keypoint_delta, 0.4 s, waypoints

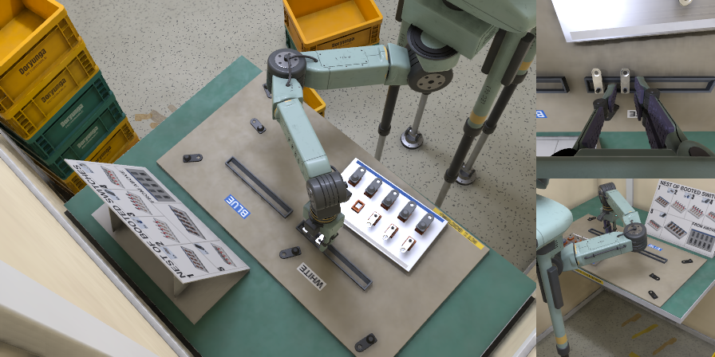R 24 1324 480, -4 100 -5, 69 0 -72, 29. Base. Camera 1376, -7 90 44, 100 8 0

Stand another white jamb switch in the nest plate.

R501508500499500499499500499 B500500500
